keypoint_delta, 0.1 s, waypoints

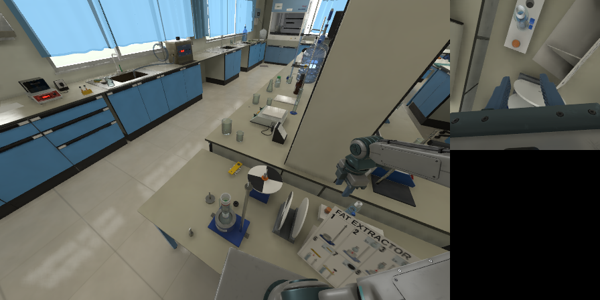R 487 535 355, 15 99 -1, -9 0 -100, 46. Base. Camera 843, 0 67 74, 100 0 0

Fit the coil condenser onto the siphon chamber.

R590538496502502489452502505 B500500500
